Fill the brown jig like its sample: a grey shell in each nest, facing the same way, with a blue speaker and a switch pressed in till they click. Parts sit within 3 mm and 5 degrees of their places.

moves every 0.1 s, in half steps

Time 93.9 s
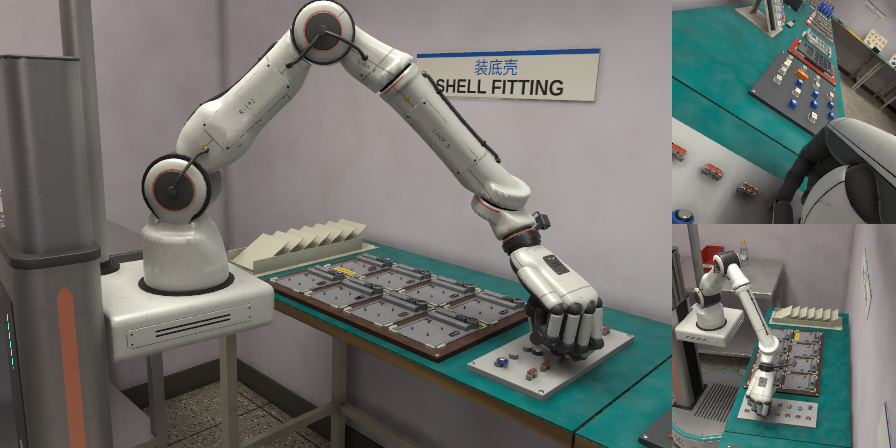C513 R597612485499600500560501420000t524554655i526576658m509561600r486557590l470556581e494479510

R484456513i504481487m500500496r500501496
R469452528m500500496r500501496l500501497
R448466547m500500496r500501496l500500497
R431486564m500500496r500501496l500501497
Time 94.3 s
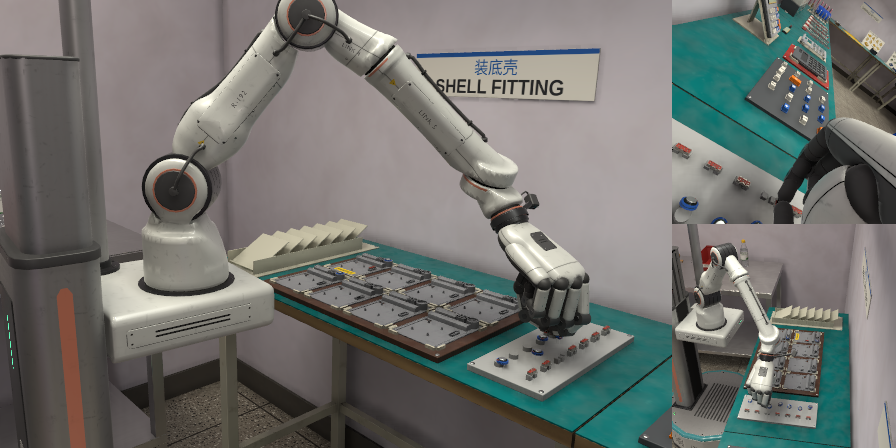C513 R590603491500600500560500420000t524555655i526576658m509562594r486558584l470557576e486473512

R423498570m500501497r499501497l500501497
R420500576
R419500574m500502498r499502498l500501499
R420500573
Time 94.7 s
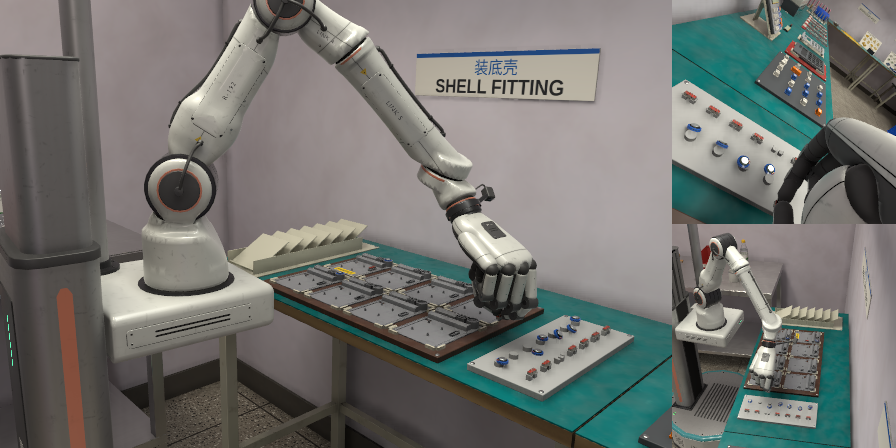C513 R576603504501600500560500420000t524555655i526576658m509562591r486558581l469558573e476466518

R420500573
R421500574r500502499
R420500576
R420502573
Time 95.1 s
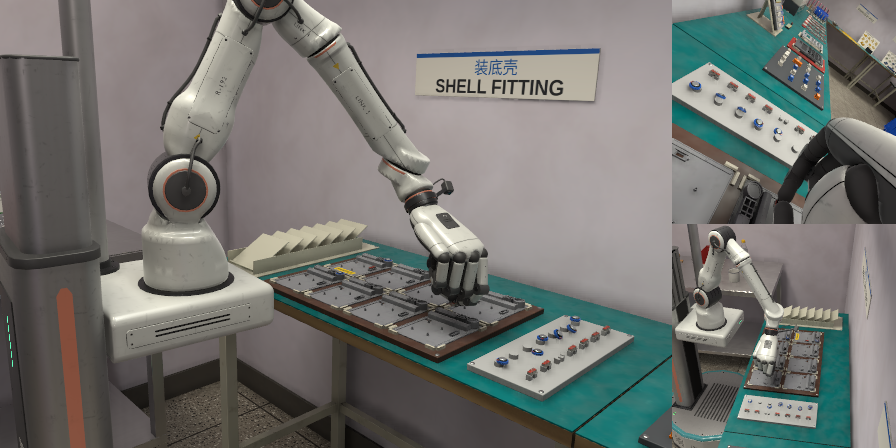C513 R559602520501600499560499420000t524555655i526576658m509564589r486561580l469559573e466462522

R420502573
R420500573
R422500572
R420502573503498503500
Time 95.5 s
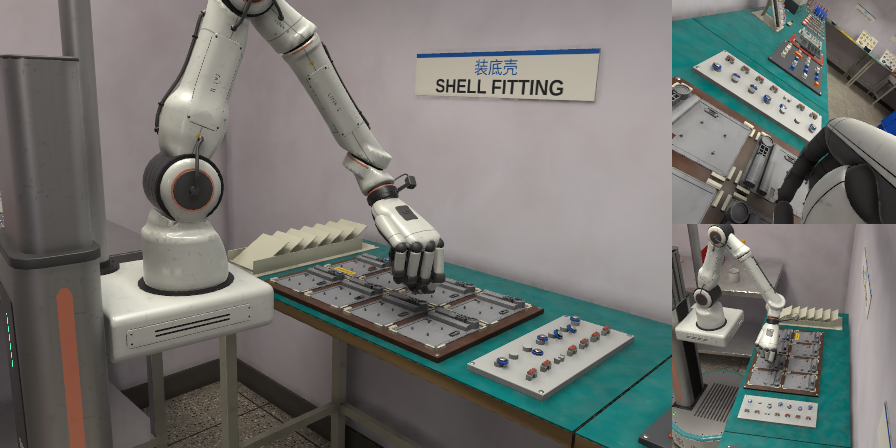C513 R539602538501600499560499420000t524555655i526576658m509564589r486561580l469559573e458460526

R421502574
R423500573
R421500574
R420502573
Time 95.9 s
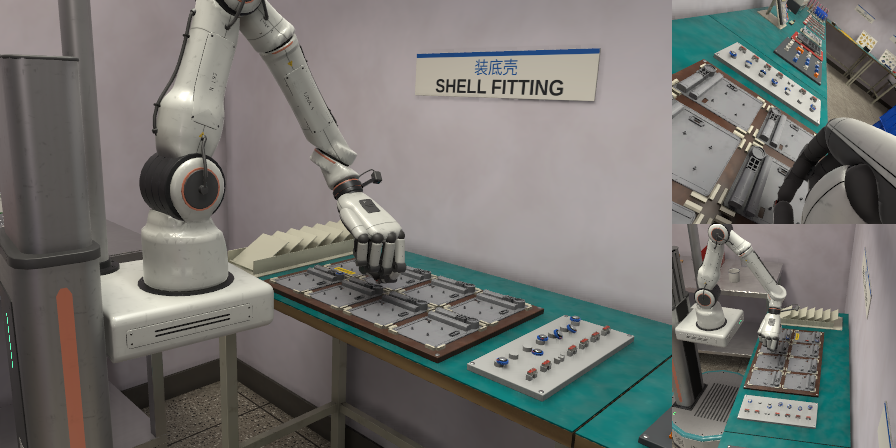C513 R522602553501600499560498420000t524555655i526576658m509564589r486561580l469559573e452459530

R420502573
R421500574
R421500574
R423504573
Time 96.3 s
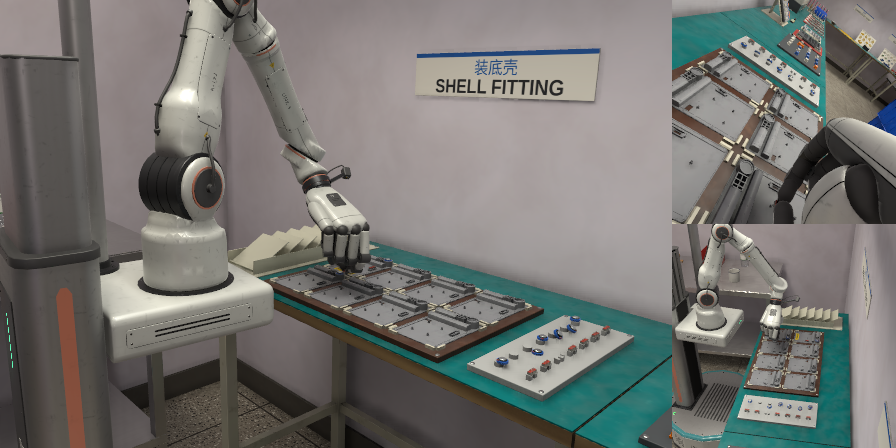C513 R505602569501600499560498420000t524555655i526576658m509564589r486561580l469559573e447460535

R429516565
R446528551
R467534529
R486534514
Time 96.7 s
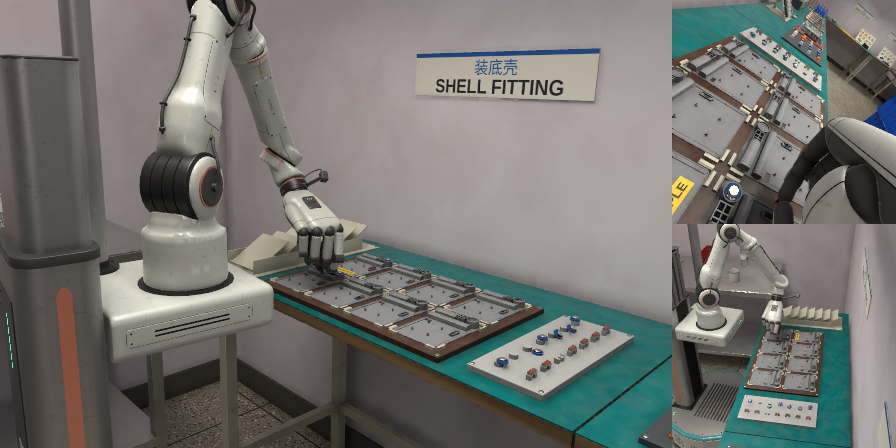C513 R493608580501600499560499420000t524555655i526576658m509564589r486561580l469559573e446463544

R497520503
hold
hold
R500500497
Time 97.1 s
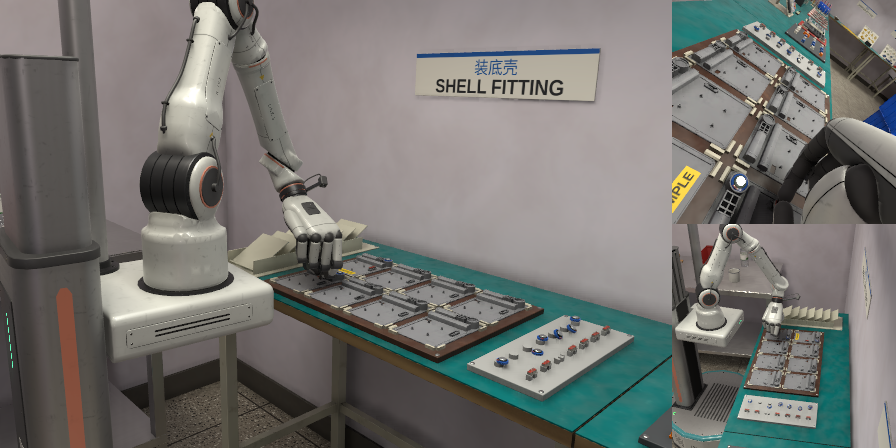C513 R493610581500600500561500420000t524555655i526576658m509564589r486561580l469559573e447463546

hold
R502506496500502500500
R502510493502506499500
R502512496
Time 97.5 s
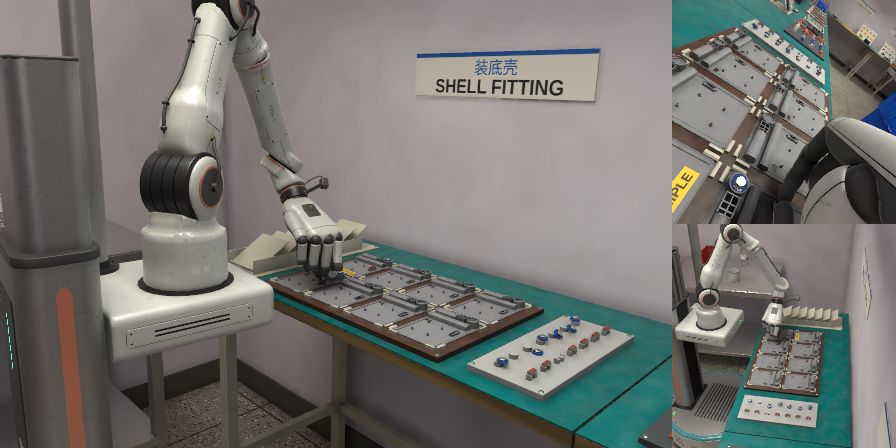C513 R493611580500600500560500420000t524555655i526576658m509564589r486561580l469559573e448464547

R500510497
R500508500
R500504497
R500504497
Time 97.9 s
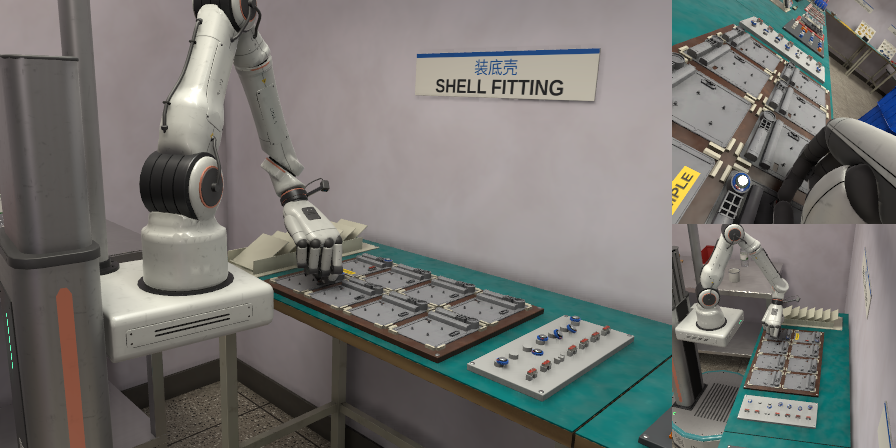C513 R493613580500600501558500419000t524555655i526576658m509564589r486561580l469559573e448465548

hold
hold
Rt501510496i502489494
Rt500501500i500499500
R500502497t500499500i500501500
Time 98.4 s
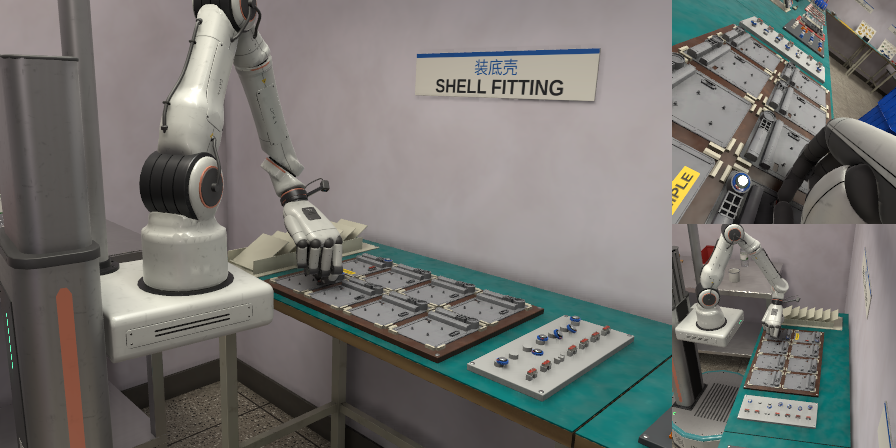C513 R493613580500600501558500419000t524554655i526576658m509564589r486561580l469559573e448465548

Rt500498500i499502500
Rt500497500i499503500
R499498498t500497500i499504500
R495484504t501491500i499510500m500498504r500497504l500499502
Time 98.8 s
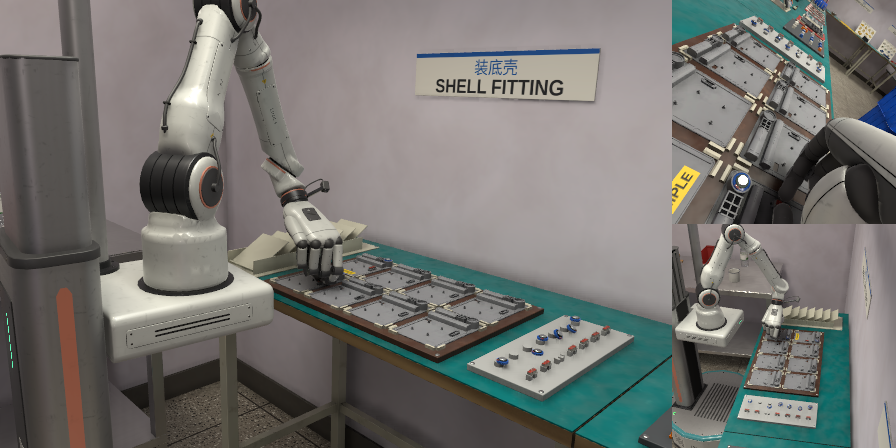C513 R493613580500600500558500419000t524552655i526579658m509564589r486561580l469559573e448465548

R492472509t501491500i499510499m500498510r500496505l501497508
R484478518t500495500m500499512r500497509l500499506
R481494524498500501500r500499506l500499503
R487508519m500500503l500500502
